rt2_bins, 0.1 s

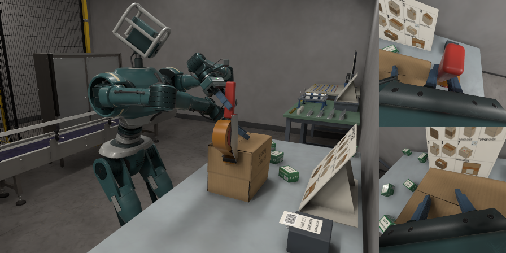R 511 119 223, 68 43 -60, 53 -85 0, 60. L 521 -77 384, 71 -6 -70, 1 -100 9, 22. Base. Camera 922 -1016 577, -50 82 -26, 85 52 0

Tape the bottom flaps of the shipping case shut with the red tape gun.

0 128 128 128 128 128 128 117 128 128 131 128 128 128 255 128 128 128
